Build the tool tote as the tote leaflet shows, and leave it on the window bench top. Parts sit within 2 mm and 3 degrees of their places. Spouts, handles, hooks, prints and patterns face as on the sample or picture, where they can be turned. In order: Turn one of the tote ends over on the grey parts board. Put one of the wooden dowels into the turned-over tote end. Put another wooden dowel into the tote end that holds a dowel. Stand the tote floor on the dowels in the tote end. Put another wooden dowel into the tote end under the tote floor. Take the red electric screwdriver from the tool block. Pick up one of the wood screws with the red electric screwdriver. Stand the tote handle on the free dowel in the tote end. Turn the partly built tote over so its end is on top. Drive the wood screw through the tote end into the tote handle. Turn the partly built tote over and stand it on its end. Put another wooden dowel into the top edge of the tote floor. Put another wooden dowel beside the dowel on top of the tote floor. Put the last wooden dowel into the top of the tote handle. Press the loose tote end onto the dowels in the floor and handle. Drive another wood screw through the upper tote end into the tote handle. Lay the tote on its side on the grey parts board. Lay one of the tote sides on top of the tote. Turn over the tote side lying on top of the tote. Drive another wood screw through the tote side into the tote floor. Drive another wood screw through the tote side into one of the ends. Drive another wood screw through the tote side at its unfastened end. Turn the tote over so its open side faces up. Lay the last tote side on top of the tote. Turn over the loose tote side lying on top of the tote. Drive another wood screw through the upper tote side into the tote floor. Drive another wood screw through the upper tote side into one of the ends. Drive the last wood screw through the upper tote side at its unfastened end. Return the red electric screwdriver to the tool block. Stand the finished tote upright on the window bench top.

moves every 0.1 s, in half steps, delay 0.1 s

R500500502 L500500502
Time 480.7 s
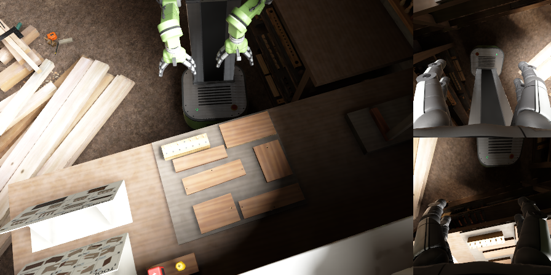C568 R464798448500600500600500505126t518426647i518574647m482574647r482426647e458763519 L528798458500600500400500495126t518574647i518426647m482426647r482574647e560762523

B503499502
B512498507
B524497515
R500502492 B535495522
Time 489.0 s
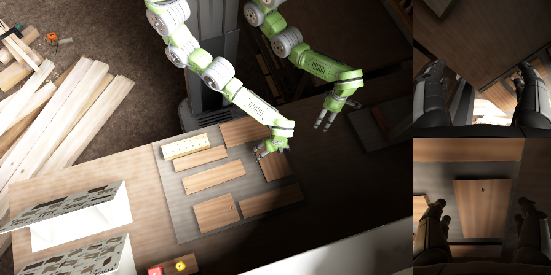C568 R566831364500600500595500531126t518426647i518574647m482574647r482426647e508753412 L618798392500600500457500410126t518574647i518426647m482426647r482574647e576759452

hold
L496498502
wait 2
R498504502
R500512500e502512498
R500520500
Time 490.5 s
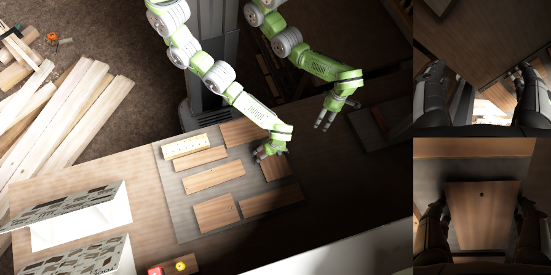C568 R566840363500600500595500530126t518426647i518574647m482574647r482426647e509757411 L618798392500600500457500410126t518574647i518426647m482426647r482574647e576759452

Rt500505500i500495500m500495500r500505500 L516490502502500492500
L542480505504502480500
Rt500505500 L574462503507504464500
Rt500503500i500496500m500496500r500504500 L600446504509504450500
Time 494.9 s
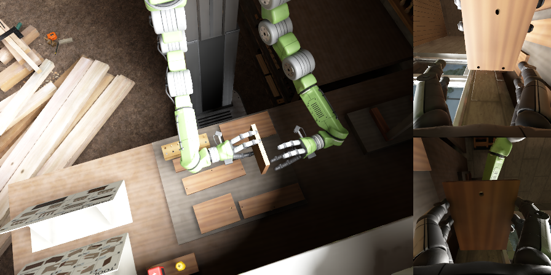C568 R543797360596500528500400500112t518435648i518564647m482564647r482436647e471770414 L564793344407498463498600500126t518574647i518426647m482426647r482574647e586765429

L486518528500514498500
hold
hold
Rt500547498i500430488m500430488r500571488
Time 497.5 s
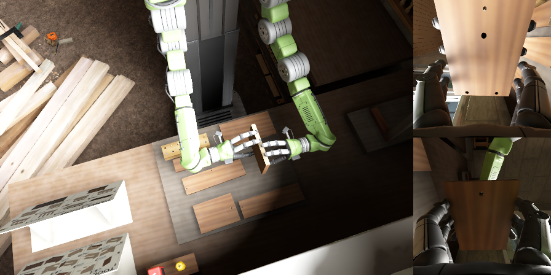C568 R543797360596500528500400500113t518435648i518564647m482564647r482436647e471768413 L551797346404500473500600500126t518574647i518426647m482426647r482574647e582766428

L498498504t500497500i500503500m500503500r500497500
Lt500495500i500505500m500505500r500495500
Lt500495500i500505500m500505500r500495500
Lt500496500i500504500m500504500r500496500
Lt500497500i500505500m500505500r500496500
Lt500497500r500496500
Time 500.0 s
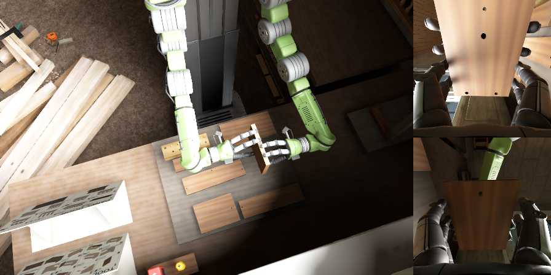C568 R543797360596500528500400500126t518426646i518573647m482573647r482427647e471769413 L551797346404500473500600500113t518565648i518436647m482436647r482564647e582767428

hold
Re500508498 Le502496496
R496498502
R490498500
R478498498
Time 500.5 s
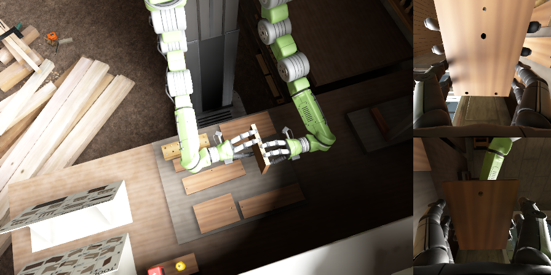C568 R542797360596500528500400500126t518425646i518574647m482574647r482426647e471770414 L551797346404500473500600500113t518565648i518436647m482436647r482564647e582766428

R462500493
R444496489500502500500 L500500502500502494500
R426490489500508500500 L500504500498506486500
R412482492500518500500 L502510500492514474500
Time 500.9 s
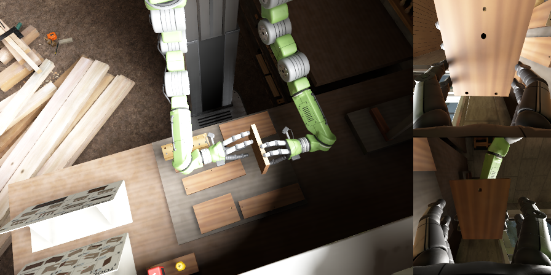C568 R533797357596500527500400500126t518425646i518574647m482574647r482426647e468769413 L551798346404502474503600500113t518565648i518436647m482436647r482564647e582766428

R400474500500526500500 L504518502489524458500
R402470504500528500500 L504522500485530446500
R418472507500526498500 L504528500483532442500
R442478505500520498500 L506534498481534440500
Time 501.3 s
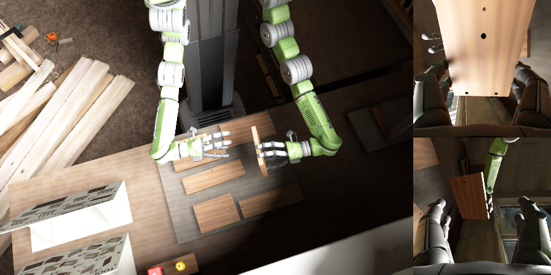C568 R513792356600501508501400500126t518425646i518574647m482574647r482426647e462769423 L552803346406531489532594487113t518565648i518436647m482436647r482564647e583762422

R466488503498512498500 L506536496479536440500
R484494502 L504538496479538442500
R494498502500500500500 L502540498479538442500
L502540500479540442500
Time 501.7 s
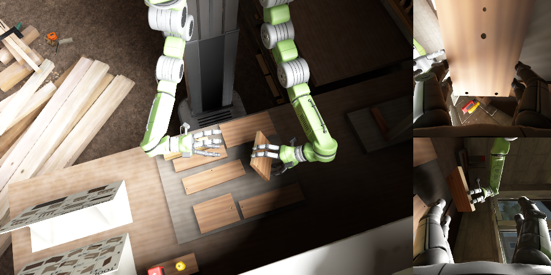C568 R507790356600500501500400501126t518425646i518574647m482574647r482426647e461768429 L554813345427568505561569461113t518565648i518436647m482436647r482564647e579759416

L502542500477540442500
L500542500477540442500
L500544502479538442500
R502498502 L500544502481536446500
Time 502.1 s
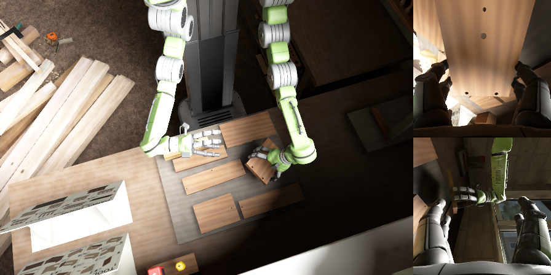C568 R507790356600500501500400500126t518425646i518574647m482574647r482426647e461768428 L555822345459591508568537436113t518565648i518436647m482436647r482564647e569763416

L502542502483534452500
L502534502487526462500
L502524502492516474500
L500512504496508486500
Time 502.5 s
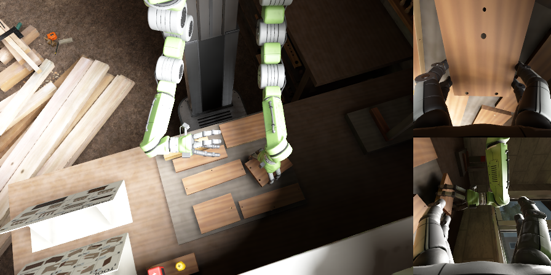C568 R507790356600500501500400500126t518425646i518574647m482574647r482426647e461768428 L556831344496600501556503417113t518565648i518436647m482436647r482564647e560771421

hold
hold
L502498502
L502498502
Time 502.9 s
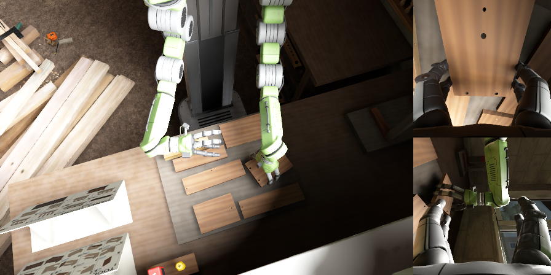C568 R507790356600500501500400500126t518425646i518574647m482574647r482426647e461768428 L556833344500600500554500416113t518565648i518436647m482436647r482564647e559772422

hold
hold
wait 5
Re498488496 L502504502e500486498
L502510502e500488498
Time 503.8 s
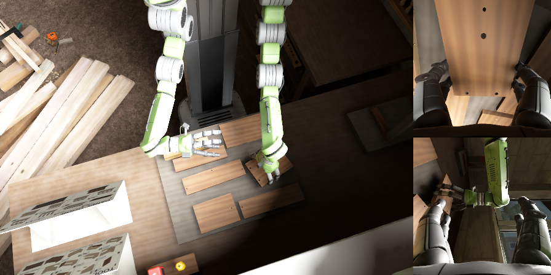C568 R507790356600500501500400500126t518425646i518574647m482574647r482426647e461768428 L557833344500600500554501416113t518565648i518436647m482436647r482564647e559772422

L502520502500500498500
L502528504
L500524502500502498500t500453498i500571487m500569488r500429488
L500520504
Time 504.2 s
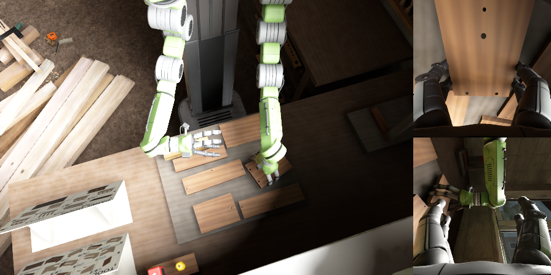C568 R507790356600500501500400500126t518425646i518574647m482574647r482426647e461767428 L557838344500600501554500416113t518565648i518436647m482436647r482564647e559771421

L500512504
L502506502
L502500502
hold
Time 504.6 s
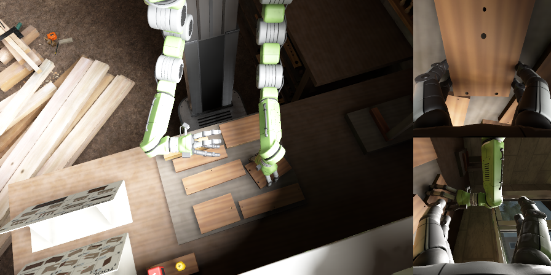C568 R507790356600500501500400500126t518425646i518574647m482574647r482426647e461767428 L557840344501600501553500416113t518565648i518436647m482436647r482564647e559772421

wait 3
Lt500476502i500538501m500537501r500462501
Lt500499500i500500501m500500501r500500501
L502498502t500501500i500499500m500499500r500501500
Lt500501500i500499500m500499500r500501500
L502496502t500501500i500499500m500499500r500501500
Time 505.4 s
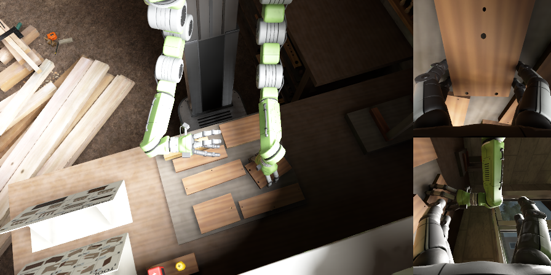C568 R507790356600500501500400500126t518425646i518574647m482574647r482426647e461767428 L557840344501600501554500416117t518567647i518434647m482433647r482566647e559772421

L500494502t500502501i500499501m500499501r500502501
L500484502t500508499i500494500m500494500r500506500
L500472502i500494500
L500460504t500504499
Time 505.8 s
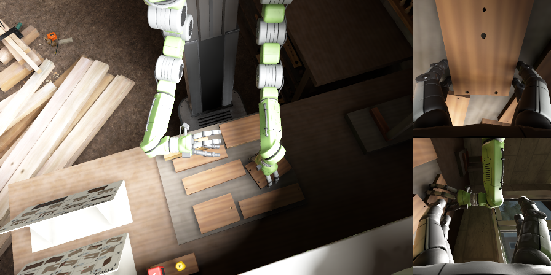C568 R507790356600500501500400500126t518425646i518574647m482574647r482426647e461767428 L557839344501600501554500416124t518570647i518431647m482431647r482570647e559772421

L500452504
L500458502m500499500r500501500
L500470502
hold
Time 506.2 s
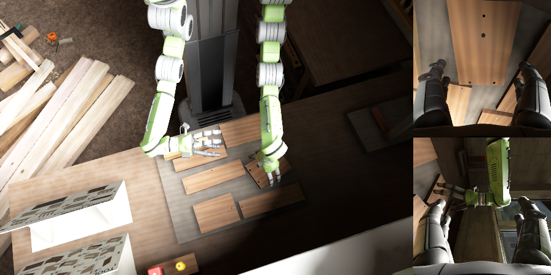C568 R507790356600500501500400500126t518425646i518574647m482574647r482426647e461767428 L557830344501600500554500416126t518575646i518426647m482426647r482574647e559770421

L502496502
L502498502
hold
R498496502 L498498504t500497500i500503500m500503500r500497500
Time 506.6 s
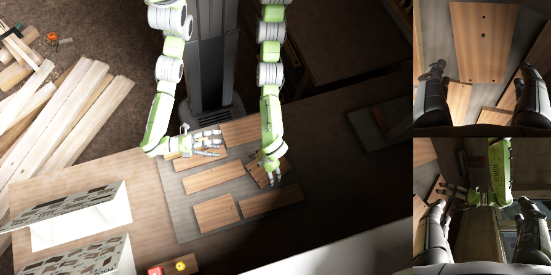C568 R507790356600500501500400500126t518425646i518574647m482574647r482426647e461767428 L557829344501600501553500416126t518574646i518426647m482426647r482574647e559769421

R486492496500504500500 L492498508500504500500t500491500i500508500m500509500r500491500
R470484485500508500500 L484498514500508502500t500488500i500511499m500512499r500489499
R444472473500512500500 L468496521498514504500t500489500i500510499m500510499r500490499
R425462461500516500500 L456494527496520506500t500492500i500510499m500510499r500489499
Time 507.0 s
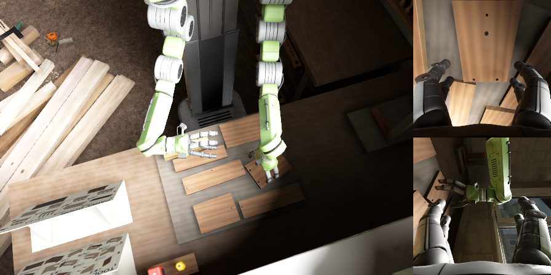C568 R502788354600500497500400500126t518425646i518574647m482574647r482426647e460766428 L554829346500600501550500414112t518564647i518436647m482437647r482564647e558770422

R415456452500520500500 L447496535496524508500t500494500i500511500m500512500r500488500
R415452448500522500500 L445494535496524510500t500495500i500512500m500512500r500487500
R423454453500520500500 L443494535498526510500t500495500i500512500m500513500r500487500
R435460459500516500500 L445494535498526508500t500493500i500512500m500512500r500488500
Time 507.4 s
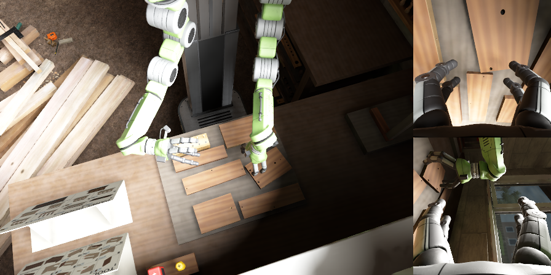C568 R486780344599500485500400500126t518425646i518574647m482574647r482426647e455764423 L544828352495600498537500407094t518556647i518447647m482448647r482552646e555774430

R453470469500514500500 L445496537500526508500t500492500i500512500m500512500r500488500
R466478479500510500500 L445496535500526510500t500491500i500512500m500512500r500488500
R478486490500508500500 L445496535500526510500t500491500i500512500m500512500r500488500
R486490496e494492494 L445494535498526510500t500491500i500512500m500512500r500488500
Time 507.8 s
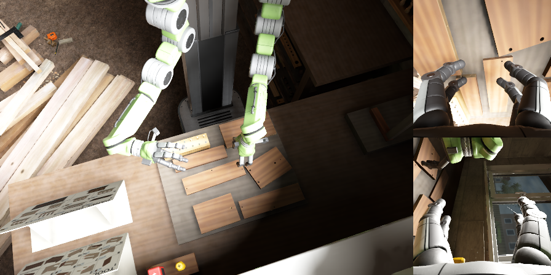C568 R475773337597500475500400500126t518425646i518574647m482574647r482426647e451762420 L532827359489599498518500402070t518548647i518461647m482462647r482538646e553776435

R496494500e496490496 L445494537500524510500t500491500i500512500m500512500r500488500e490510518
L443494537500524510500t500488500i500512500m500512500r500488500
L443496535502526510500t500488500i500505500m500505500r500495500
R502498502 L445494533502526510500t500488500i500505500m500505500r500495500
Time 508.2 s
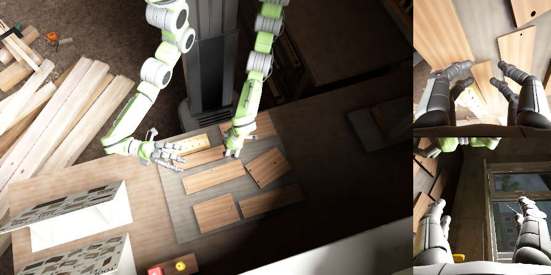C568 R473772335596500473500400500126t518425646i518574647m482574647r482426647e450760419 L518826367482598500497500400041t518533647i518477647m482477647r482522647e551778440

L445496535502526510500t500488500i500504500
L445494535502526510500t500491497i500516495m500516495r500484495
L447494533502524510500t500498500i500502500m500501500r500499500
L449494531502524508500t500496499i500505499m500504499r500496499
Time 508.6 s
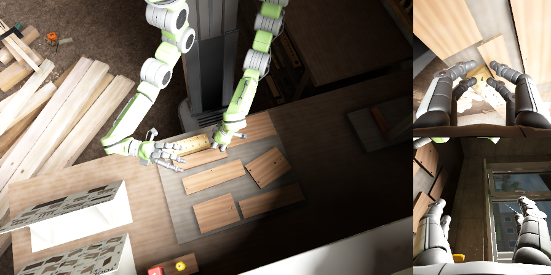C568 R473772335596500473500400500126t518425646i518574647m482574647r482426647e450760419 L506825374476597506478501402018t518520646i518486645m482486645r482514645e548778442

L453494529502522508500t500485495i500517493m500516493r500484493
L458494527502518508500t500499500i500496501m500496501r500504501
L466496523502516506500
L474496518502514504500
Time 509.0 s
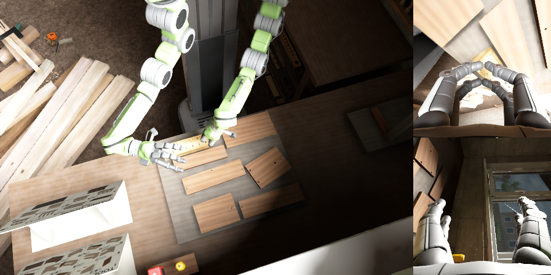C568 R473772335596500473500400500126t518425646i518574647m482574647r482426647e450760419 L496824380472595511464500407007t518514644i518491644m482490644r482510644e546778442

L478496516502510504500r500506502
L482498514502508504500t500501501
L484498514502508504500
L484498512500508504500
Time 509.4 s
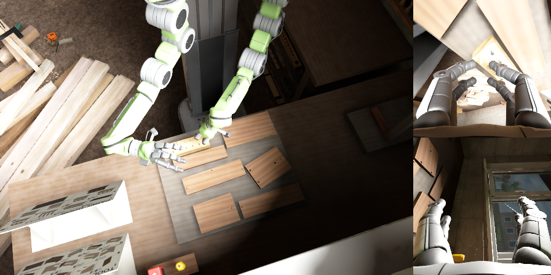C568 R473772335596500473500400500126t518425646i518574647m482574647r482426647e450760419 L491824383471594515457501410022t518519646i518482646m482481646r482518647e544777442

L488498510500506502500
L494498506
L498498504
hold
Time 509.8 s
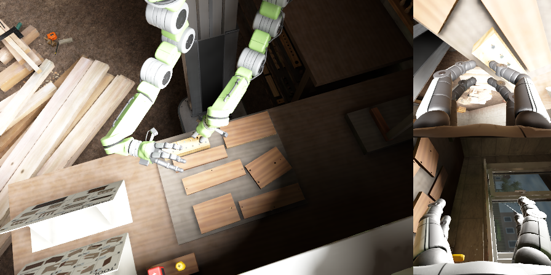C568 R473772335596500473500400500126t518425646i518574647m482574647r482426647e450760419 L489824384470594516454500411022t518519647i518481646m482481646r482519647e543777442

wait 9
R504498504
hold
hold
hold
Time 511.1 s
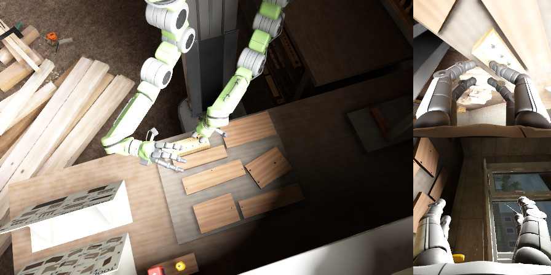C568 R473772336596500473500400500126t518425646i518574647m482574647r482426647e450760419 L489824384470594516454500411022t518519647i518481646m482481646r482519647e543777442

L502502502
L502508502500502500500
L504514504
L504518504
L504518502
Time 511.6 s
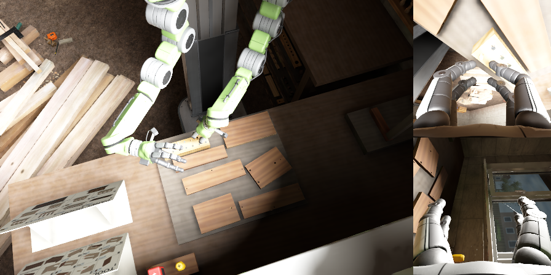C568 R473772335596500473500400500126t518425646i518574647m482574647r482426647e450760419 L489825384470594516453501412022t518519647i518481646m482481646r482519647e543777442

L502516502
L502514502
L502508502
hold
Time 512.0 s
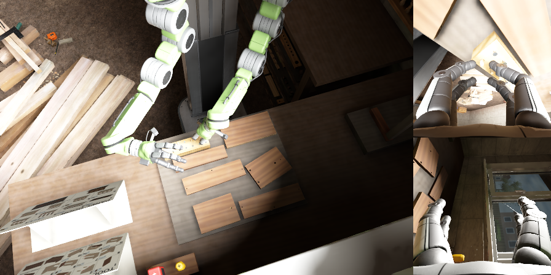C568 R473772335596500473500400500126t518425646i518574647m482574647r482426647e450760419 L489829384470594516453501412022t518519647i518481646m482481646r482519647e543779442

hold
hold
hold
Lt500499500
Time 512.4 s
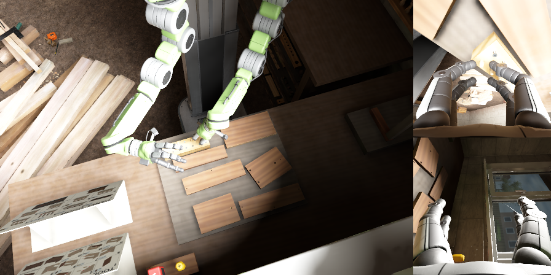C568 R473772336596500473500400500126t518425646i518574647m482574647r482426647e450760419 L489830384470594516453500412022t518519647i518481646m482481646r482519647e543779442

L502500504
hold
hold
hold
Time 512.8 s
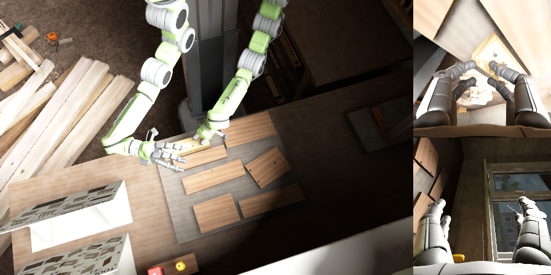C568 R473772335596500473500400500126t518425646i518574647m482574647r482426647e450760419 L489830384470594516453500412022t518519647i518481646m482481646r482519647e543779443

hold
L502500502500500502500
hold
hold
